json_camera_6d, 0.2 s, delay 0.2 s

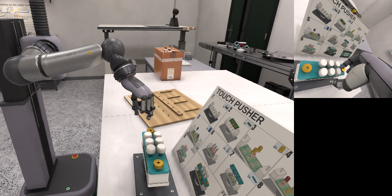R -13 47 560, -1 92 40, 80 25 -54, 18, tips 12 18 104, 12 61 106, 5 36 62, -8 34 55. Base. Camera 1220, 2 -92 -39
{"arm": {"position": [-0.013, 0.047, 0.560], "rotation": [0.593, -0.314, 0.741, 0.805, 0.246, -0.540], "gripper": 0.018, "thumb": [0.012, 0.018, 0.104], "index": [0.012, 0.061, 0.106], "middle": [0.005, 0.036, 0.062], "ring": [-0.008, 0.034, 0.055]}, "base": [0.000, 0.000, 0.000]}

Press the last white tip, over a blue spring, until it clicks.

{"arm": {"position": [-0.043, 0.026, 0.545], "rotation": [0.594, -0.311, 0.742, 0.804, 0.249, -0.540], "gripper": 0.018, "thumb": [0.013, 0.017, 0.105], "index": [0.012, 0.060, 0.106], "middle": [0.005, 0.036, 0.062], "ring": [-0.008, 0.034, 0.055]}, "base": [0.000, 0.000, 0.000]}
